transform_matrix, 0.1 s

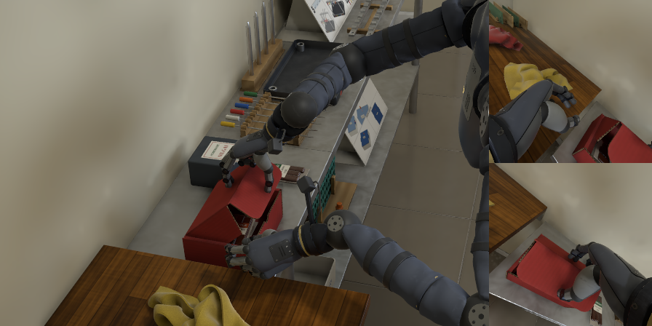R 566 46 166, 4 -1 -100, 98 -18 5, 70, tips 15 6 124, 24 91 125, 6 92 125, -10 40 66, -21 39 60. L 556 243 158, 66 -57 -50, -66 -76 0, 23, tips 15 -28 124, 24 -65 126, 6 -65 125, -10 -41 66, -22 -39 60. Camera 293 1419 1182, 16 -81 -57, -99 -15 -7
right matrix: 0.179 0.983 0.045 0.566 0.984 -0.179 -0.007 0.046 0.001 0.045 -0.999 0.166; gripper: 0.070; thumb: 0.015 0.006 0.124; index: 0.024 0.091 0.125; middle: 0.006 0.092 0.125; ring: -0.010 0.040 0.066; little: -0.021 0.039 0.060
left matrix: 0.376 -0.655 0.655 0.556 -0.329 -0.755 -0.567 0.243 0.866 -0.003 -0.500 0.158; gripper: 0.023; thumb: 0.015 -0.028 0.124; index: 0.024 -0.065 0.126; middle: 0.006 -0.065 0.125; ring: -0.010 -0.041 0.066; little: -0.022 -0.039 0.060

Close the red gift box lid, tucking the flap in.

right matrix: 0.180 0.962 0.207 0.568 0.984 -0.175 -0.040 0.046 -0.002 0.211 -0.978 0.157; gripper: 0.069; thumb: 0.015 0.009 0.124; index: 0.024 0.088 0.125; middle: 0.006 0.089 0.125
left matrix: 0.377 -0.655 0.654 0.557 -0.328 -0.755 -0.568 0.244 0.866 -0.001 -0.500 0.159; thumb: 0.015 -0.027 0.124; middle: 0.007 -0.065 0.125; little: -0.021 -0.039 0.060
